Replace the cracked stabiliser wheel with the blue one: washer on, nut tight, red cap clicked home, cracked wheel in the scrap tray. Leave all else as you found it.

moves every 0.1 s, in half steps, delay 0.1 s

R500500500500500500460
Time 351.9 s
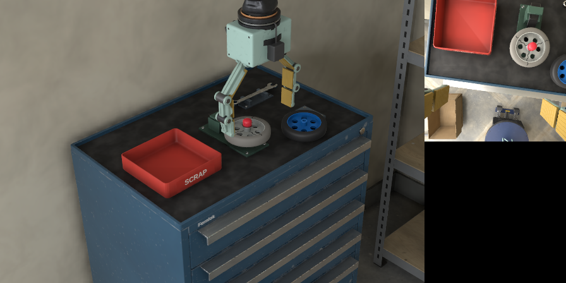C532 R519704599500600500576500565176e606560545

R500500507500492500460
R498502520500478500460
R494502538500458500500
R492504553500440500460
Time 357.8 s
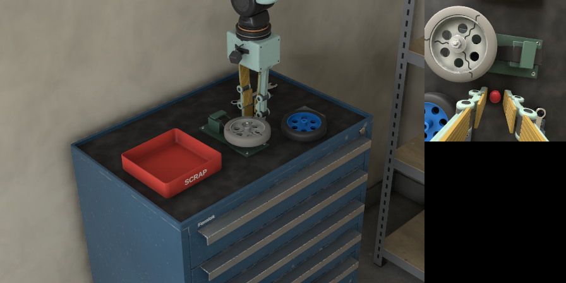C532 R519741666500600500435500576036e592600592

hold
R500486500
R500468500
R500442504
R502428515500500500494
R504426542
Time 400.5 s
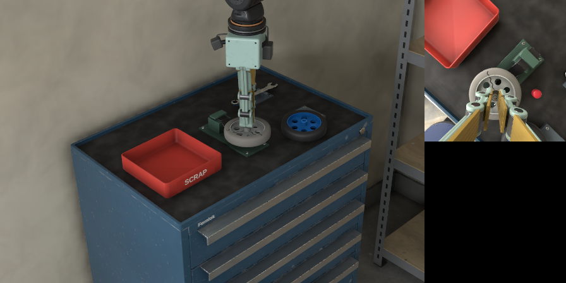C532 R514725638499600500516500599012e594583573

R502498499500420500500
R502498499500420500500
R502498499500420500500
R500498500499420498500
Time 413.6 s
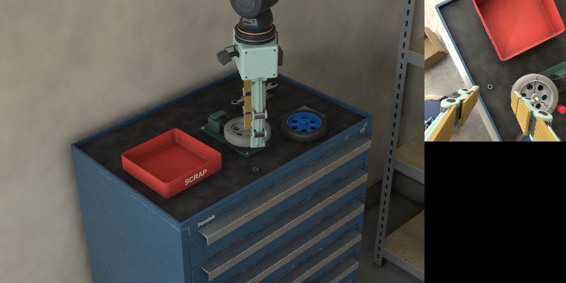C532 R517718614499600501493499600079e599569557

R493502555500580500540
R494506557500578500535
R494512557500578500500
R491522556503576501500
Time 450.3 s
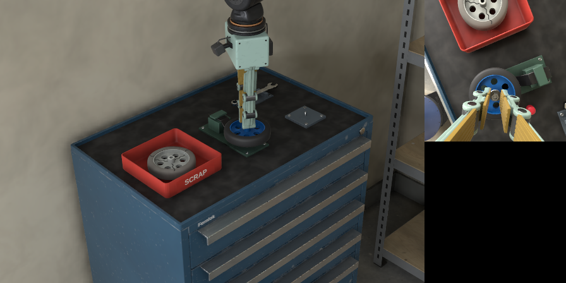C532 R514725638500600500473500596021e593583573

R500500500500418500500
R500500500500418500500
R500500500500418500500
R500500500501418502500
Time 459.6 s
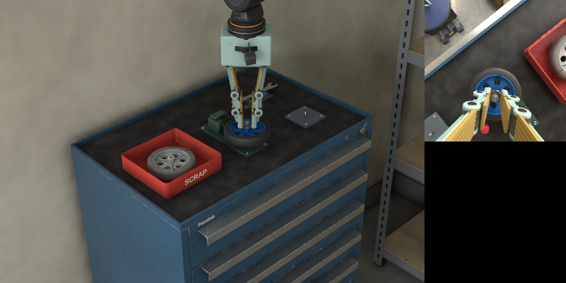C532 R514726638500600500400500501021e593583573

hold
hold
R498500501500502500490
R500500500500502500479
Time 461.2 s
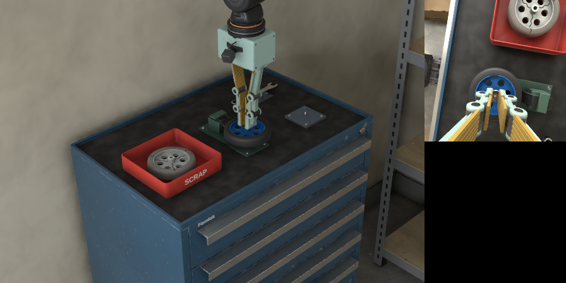C532 R514726638500600500437500577012e593583573

R500500500500580500500
R500500500500580500500
R500500500500580500500
R500500500501580502500
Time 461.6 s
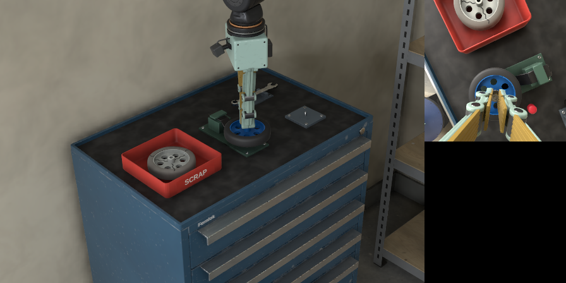C532 R514726638500600500492500600012e593583573

R500500500500580500500
R500500500500580500500
R500500500500580500500
R500500500500580500500
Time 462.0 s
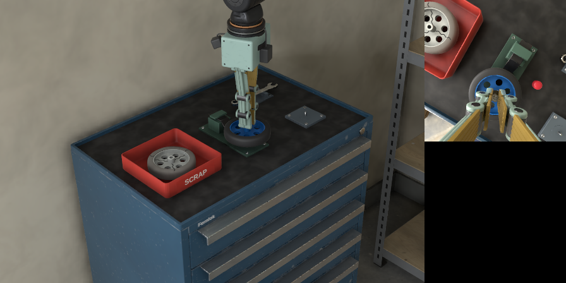C532 R514726638500600500550500587012e593583573

R500500500500580500500
R500500500500580500500
R500500500500580500500
R500500500500580500500
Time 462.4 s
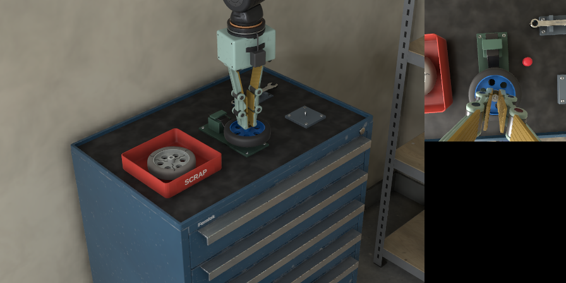C532 R514726638500600500591500543012e593583573

R500500500500580500500
R500500500500580500500
R500500500500582500500
R500500500500582500500
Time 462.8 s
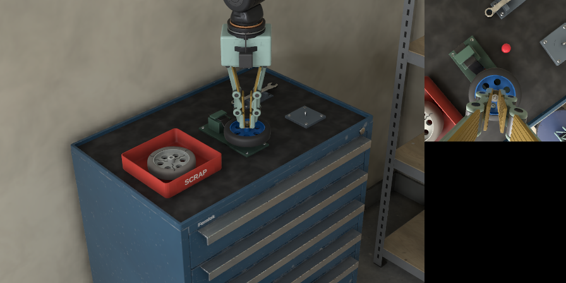C532 R514726638500600500599500484012e593583573

R500500500500580500500
R500500500500580500500
R500500500500582500500
R500500500500582500500
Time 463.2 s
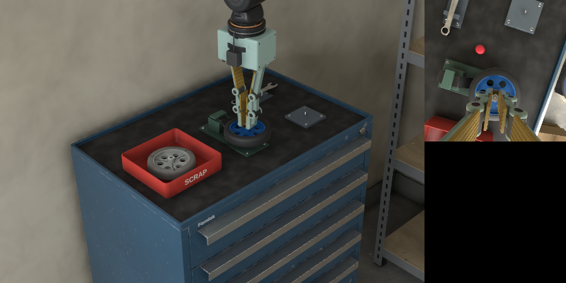C532 R514726638500600500572500431012e593583573

R500500500500580500500
R500500500500580500500
R500500500500582500500
R500500500500582500500
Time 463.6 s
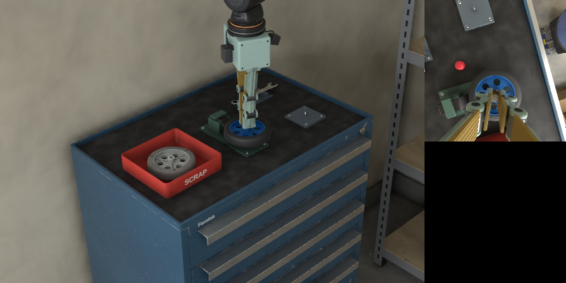C532 R514726638500600500520500402012e593583573

R500500500500578500500
R500500500500560500500
R500500500500540500510
R500500500500520500509
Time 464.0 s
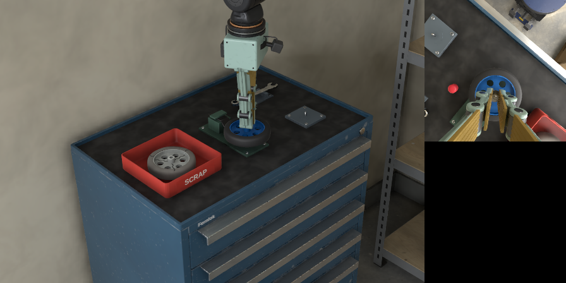C532 R514726638500600500466500406012e593583573

hold
R500500500500502500500
hold
hold
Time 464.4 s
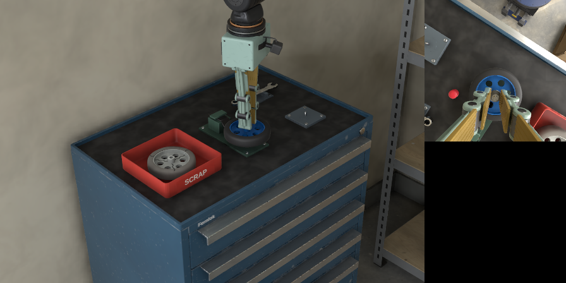C532 R514726638500600500457500410021e593583573

R500502500500494500500
R500502500500464500500
R500502500500434500500
R500502500500420500500
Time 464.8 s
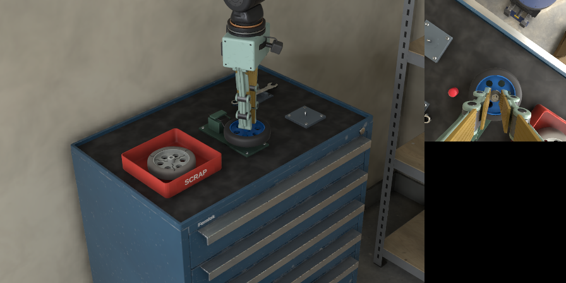C532 R514726638500600500467500406021e593583573

R500502500500416500500
R500502500500416500500
R500502500500418500500
R498502501500418500500
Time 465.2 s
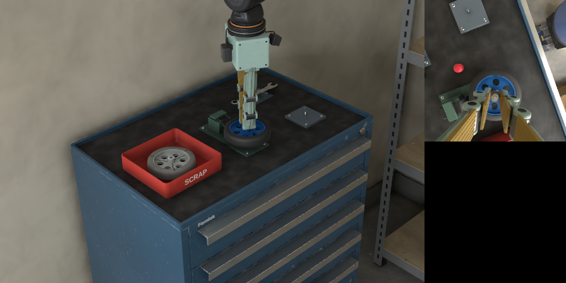C532 R514726638500600500528500404021e593583573

R498502501500418500500
R500502500500418500500
R500502500500418500500
R500502500500418500500
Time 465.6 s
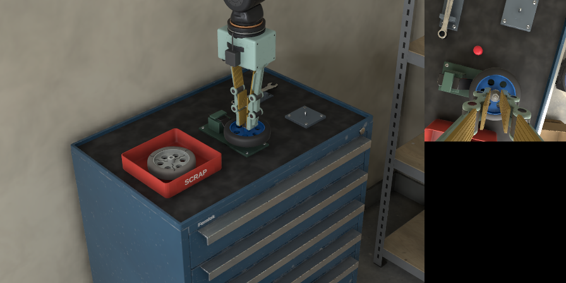C532 R514726638500600500578500438021e593583573

R500502500500418500500
R500500500500418500500
R500500500500418500500
R500500500500418500500
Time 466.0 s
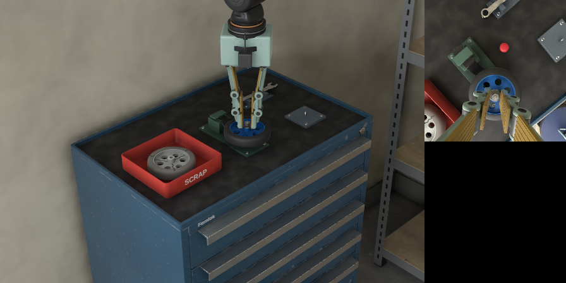C532 R514726638500600500600500495021e593583573

R500500500500418500500
R500500500500418500500
R500500500502418499500
R501500502502418499500
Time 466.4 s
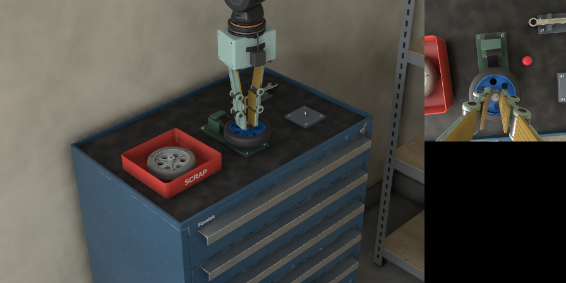C532 R514726638500600500584500554021e593583573

R500500500500418500500
R500500500500418500500
R500500500500418500500
R500500500500418500500
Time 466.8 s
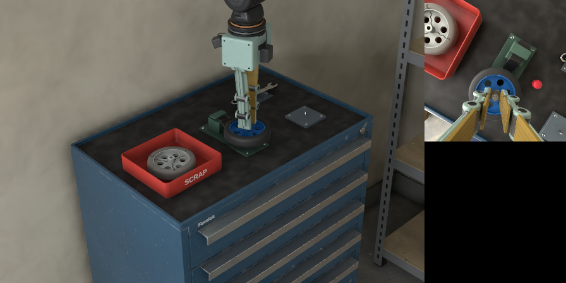C532 R514726638500600500538500593021e593583573

R500500500500418500500
R500500500500418500500
R500500500500418500500
R500500500500418500500
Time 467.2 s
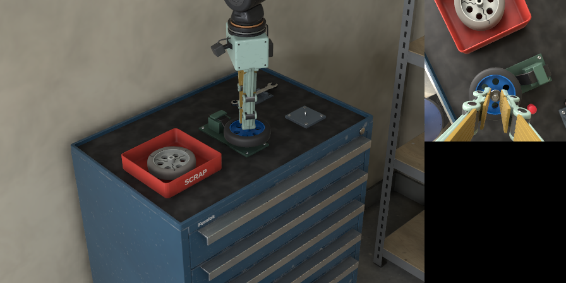C532 R514726638500600500477500597021e593583573

R500500500500418500500
R500500500500418500500
R500500500500418500500
R500500500502418499500
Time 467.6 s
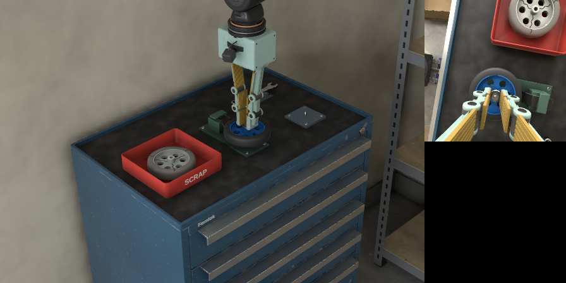C532 R514726638500600500425500566021e593583573

R500500500502418499500
R500500500500418500500
R500500500500428500500
R500500500500458500500
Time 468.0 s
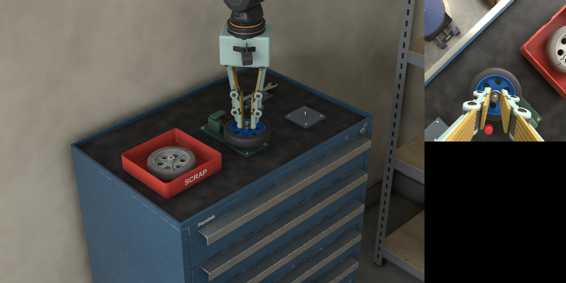C532 R514726638500600500400500510021e593583573

hold
hold
hold
R500500500500502500479
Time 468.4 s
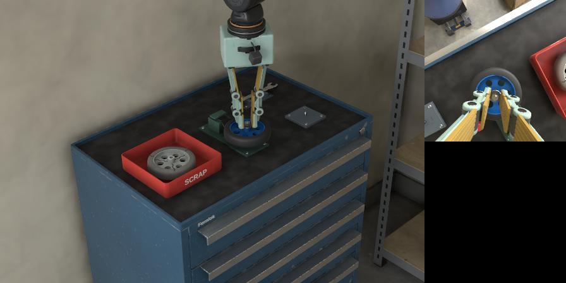C532 R514726638500600500400500491021e593583573

hold
R500500500500500500500
hold
R500500500500510500500
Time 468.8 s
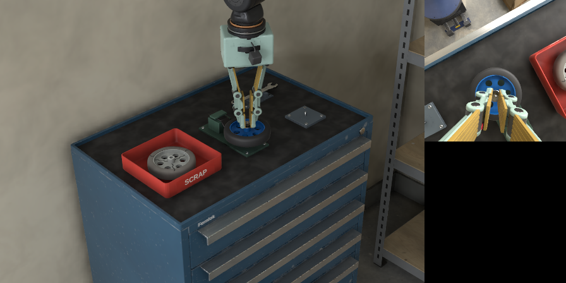C532 R514726638500600500400500492012e593583573

R500500500500540500500
R500500500500568500500
R500500500500580500500
R500500500500580500500
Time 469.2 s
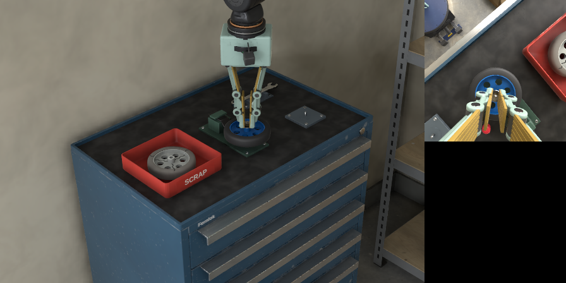C532 R514726638500600500402500519012e593583573

R500500500500580500500
R500500500500580500500
R500500500500580500500
R500500500500580500500
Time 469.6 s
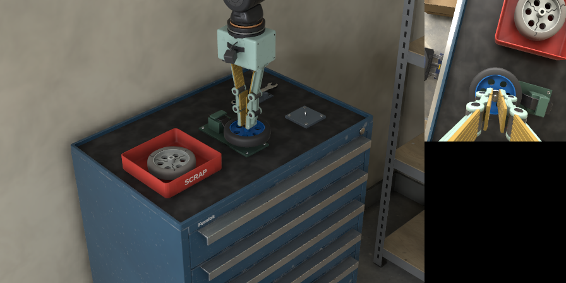C532 R514726638500600500430500572012e593583573

R500500500500580500500
R500500500500580500500
R500500500500580500500
R500500500500580500500
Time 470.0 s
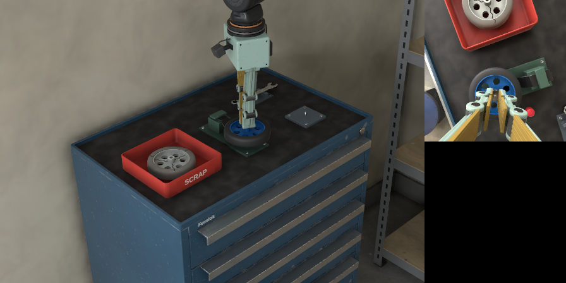C532 R514726638500600500483500599012e593583573

R500500500500580500500
R500500500500580500500
R500500500500580500500
R500500500500580500500
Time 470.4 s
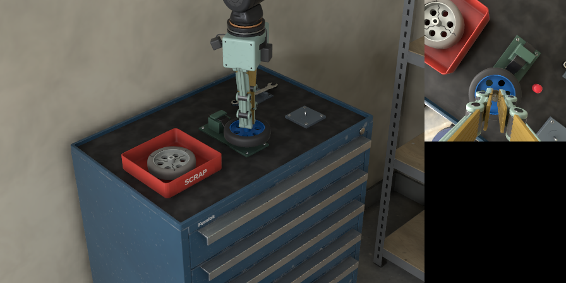C532 R514726638500600500542500591012e593583573

R500500500500580500500
R500500500500580500500
R500500500501580502500
R500500500501580502500
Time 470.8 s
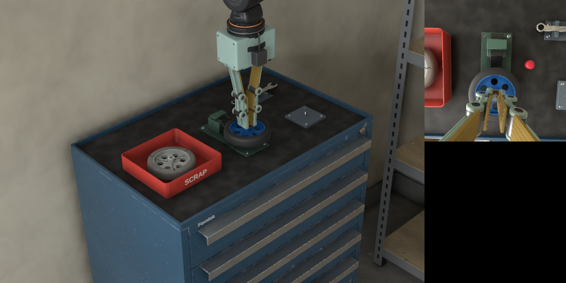C532 R514726638501600500586499551012e593583573

R500500500500580500500
R500500500498580501500
R500500500498580501500
R500500500500580500500
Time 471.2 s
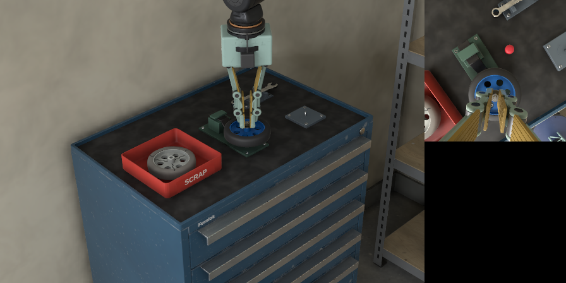C532 R514726638500600500600500493012e593583573

R500500500500580500500
R500500500500580500500
R500500500500580500500
R500500500500582500500
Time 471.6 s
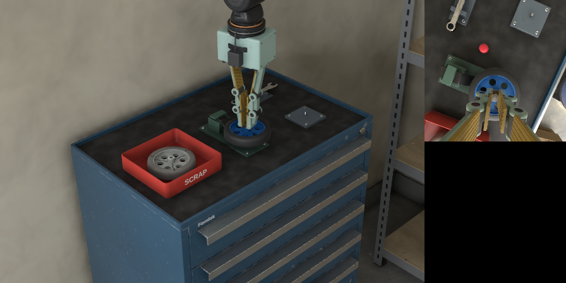C532 R514726638500600500578500437012e593583573

R500500500500582500500
R500500500500580500500
R500500500500580500500
R500500500501580502500
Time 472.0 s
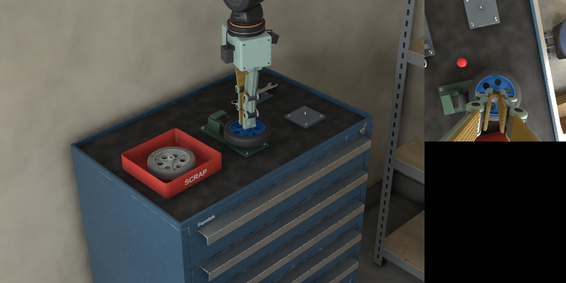C532 R514726638500600500528500404012e593583573

R500500500500580500500
R500500500500570500500
R500500500500552500500
R500500500500532500510
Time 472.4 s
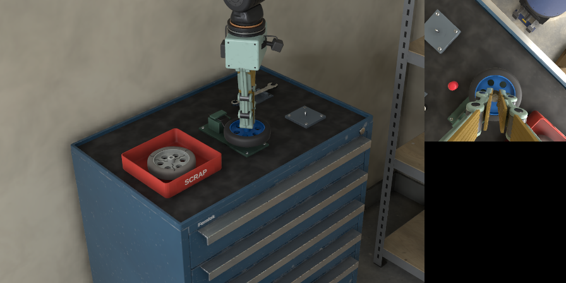C532 R514726638500600500471500404012e593583573

R500500500500514500509
hold
hold
R498502501500498500497
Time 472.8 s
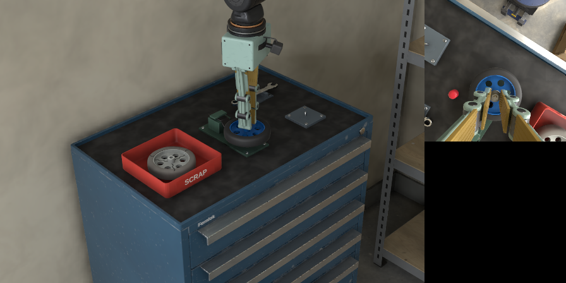C532 R514726638500600500457500410022e593583573

hold
R500502500500484500500
R500502500500454500500
R500502500500428500500
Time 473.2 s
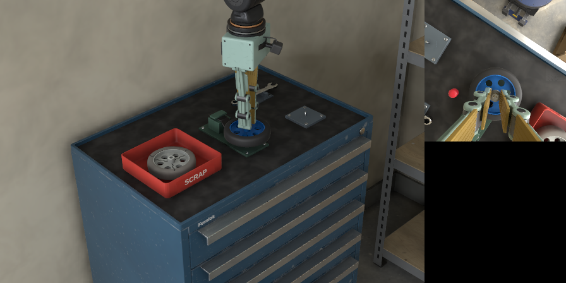C532 R514726638500600500462500408019e593583573

R500502500500418500500
R500502500500418500500
R500502500500420500500
R500502500500420500500
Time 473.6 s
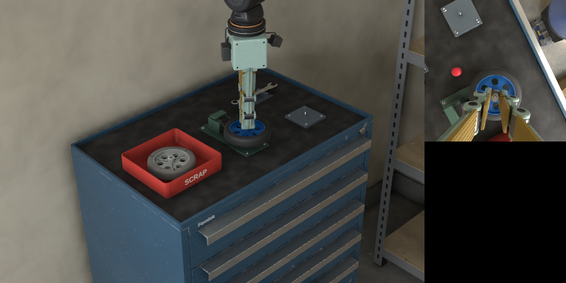C532 R514726638500600500517500402019e593583573

R500502500500418500500
R500502500500418500500
R500500500500420500500
R500500500500420500500
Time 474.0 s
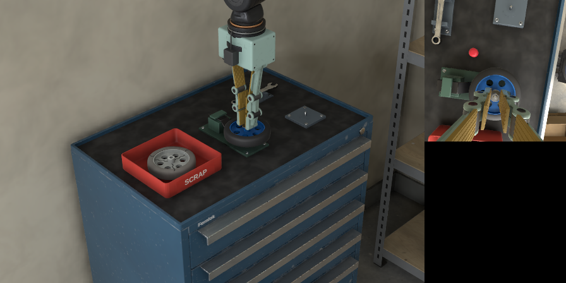C532 R514726638500600500571500429019e593583573

R500500500500420500500
R500500500500420500500
R500500500500418500500
R500500500500418500500
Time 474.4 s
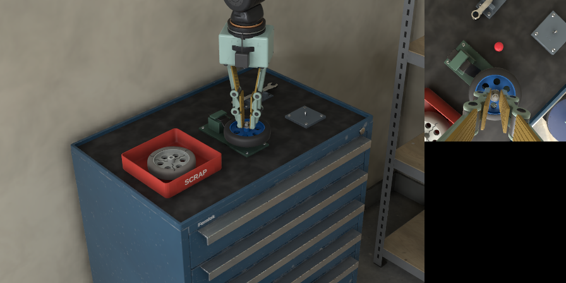C532 R514726638500600500598500482019e593583573

R500500500500420500500
R500500500500420500500
R500500500500420500500
R500500500500420500500
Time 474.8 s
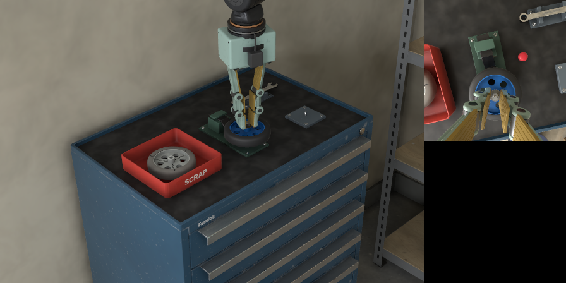C532 R514726638500600500591500542019e593583573

R500500500500420500500
R500500500500418500500
R500500500500418500500
R500500500500420500500
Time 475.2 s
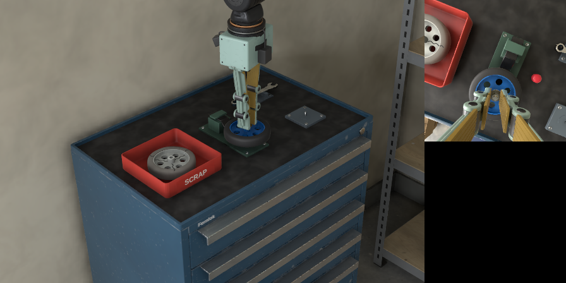C532 R514726638500600500550500586019e593583573

R500500500500420500500
R500500500500420500500
R500500500500420500500
R500500500500420500500
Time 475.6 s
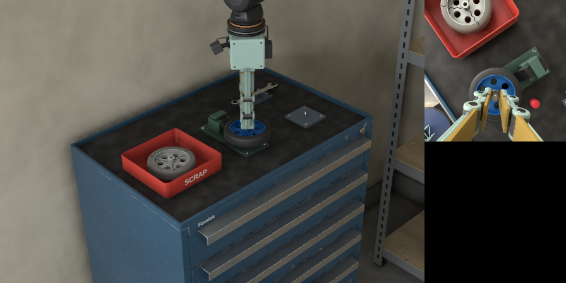C532 R514726638500600500492500600019e593583573

R500500500500422500500
R500500500500450500500
R500500500500482500500
hold
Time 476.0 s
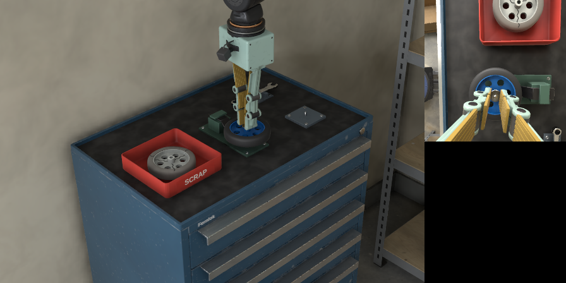C532 R514726638500600500444500583019e593583573

hold
R500500500500500500481
hold
hold
hold
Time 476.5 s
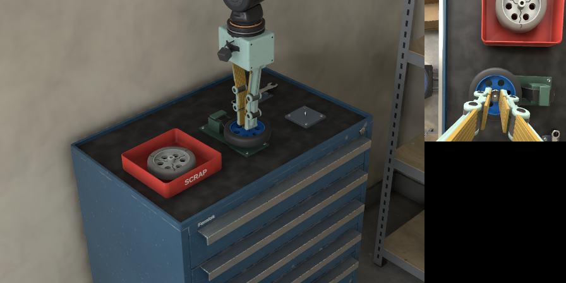C532 R514726638500600500442500582014e593583573

hold
hold
R500500500500516500500
R500500500500548500500
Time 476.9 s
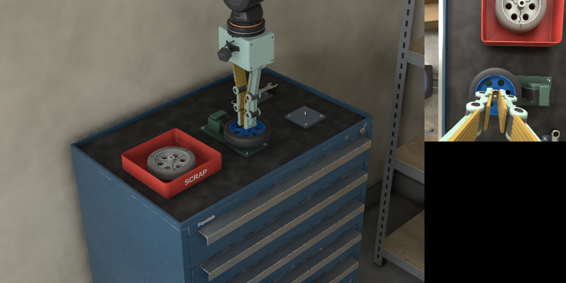C532 R514726638500600500443500582012e593583573

R500500500500572500500
R500500500500580500500
R500500500500582500500
R500500500500582500500
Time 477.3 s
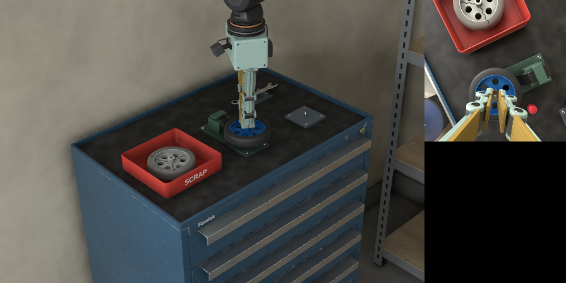C532 R514726638500600500493500600012e593583573

R500500500500582500500
R500500500500582500500
R500500500500582500500
R500500500500582500500
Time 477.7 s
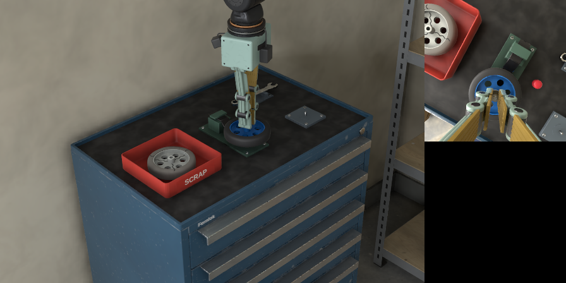C532 R514726638500600500552500585012e593583573

R500500500500580500500
R500500500500582500500
R500500500500582500500
R500500500500582500500
